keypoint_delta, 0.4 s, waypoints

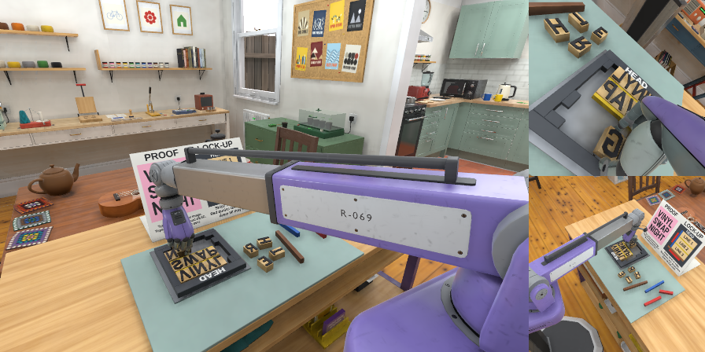R -237 511 680, -20 94 27, 55 33 -77, 22, tips 15 16 122, 15 74 123, 7 33 73, -8 29 67, -18 31 59. Base. Camera 550, 0 38 92, 100 -1 0

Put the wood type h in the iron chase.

R506475503508501507509503494t500498500i500506500m500500509r499502506l500500506 B500500500
